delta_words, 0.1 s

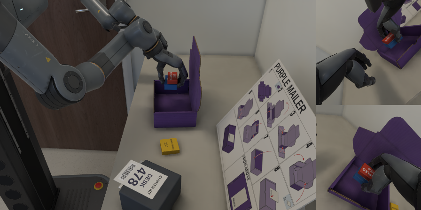R 38 508 847, 0 100 0, 100 0 0, 41, tips 17 17 123, 26 75 125, 6 74 125, -15 73 121. L -25 485 1014, 16 99 -5, -95 17 24, 35, tips 17 -21 124, 26 -73 125, 6 -73 124, -15 -73 121. Base. Camera 1394, -1 59 81, 100 2 0

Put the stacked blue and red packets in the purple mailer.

R right 2 down 22 close 15t501510498i500495499m500498499r500499500 L right 0 close 1t500500500i500501500m500500500r500500500
